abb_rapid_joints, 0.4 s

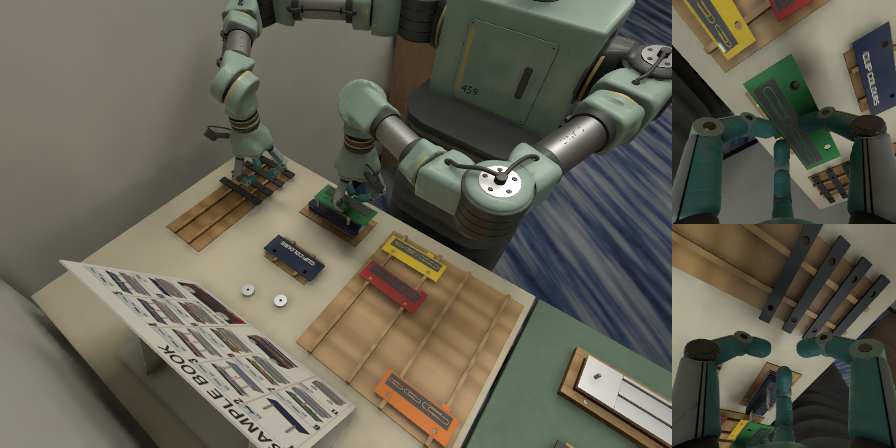R joints 91 64 -101 108 -121 101 11, 428 -362 84, -8 0 -100, -100 -4 8, 30, tips 0 -24 133, 20 12 133, -20 11 133. L joints 81 -8 -90 100 -140 116 71, 356 -138 92, 5 1 -100, 100 4 5, 24, tips 0 25 134, 14 -11 132, -14 -11 131. Torso joints 353. Base. Camera 820 204 708, -49 -41 -77, -65 76 1
T_ROB_R: MoveAbsJ [91.2,63.7,-101.3,108.4,-120.6,100.5,11.0], vmax, fine, tool0;
T_ROB_R: g_MoveTo 30.4;
T_ROB_R: Set_thumb [0.0,-23.5,132.6];
T_ROB_R: Set_index [20.2,11.6,132.8];
T_ROB_R: Set_middle [-19.7,11.5,132.9];
T_ROB_L: MoveAbsJ [81.2,-7.9,-89.5,99.8,-140.0,115.9,71.2], vmax, fine, tool0;
T_ROB_L: g_MoveTo 24.2;
T_ROB_L: Set_thumb [0.0,25.2,133.5];
T_ROB_L: Set_index [14.0,-10.7,131.5];
T_ROB_L: Set_middle [-13.8,-10.8,131.3];
Set_torso [353.2];
Set_base [0.0,0.0,0.0];

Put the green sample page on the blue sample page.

T_ROB_R: MoveAbsJ [87.5,64.2,-102.9,95.0,-118.8,96.6,-0.9], vmax, fine, tool0;
T_ROB_R: Set_thumb [0.0,-23.1,132.6];
T_ROB_R: Set_index [20.4,11.9,133.0];
T_ROB_R: Set_middle [-20.3,11.4,133.0];
T_ROB_L: MoveAbsJ [79.1,-13.6,-90.7,95.2,-142.5,115.1,72.7], vmax, fine, tool0;
T_ROB_L: g_MoveTo 9.2;
T_ROB_L: Set_thumb [0.0,19.3,130.4];
T_ROB_L: Set_index [12.6,-6.7,129.9];
T_ROB_L: Set_middle [-13.3,-7.4,130.3];
Set_torso [354.6];
Set_base [0.0,-0.1,0.0];
